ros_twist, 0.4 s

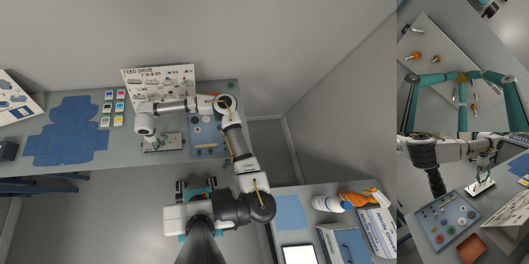R 418 193 854, 0 0 -100, -22 98 0, 13, tips 0 -15 199, 11 6 199, -10 6 200. Base. Camera 109 -9 1788, 36 -4 -93, -12 -99 0

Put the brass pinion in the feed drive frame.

twist: {linear: {x: -0.001, y: 0.000, z: -0.018}, angular: {x: 0.00, y: 0.00, z: 0.00}}
gripper: {position: 0.000}
thumb: {thumb_x: 0.000, thumb_y: 0.000, thumb_z: 0.000}
index: {index_x: 0.000, index_y: 0.000, index_z: 0.000}
middle: {middle_x: 0.000, middle_y: 0.000, middle_z: 0.000}
cmd_vel: {linear: {x: 0.000, y: 0.000}, angular: {z: 0.000}}
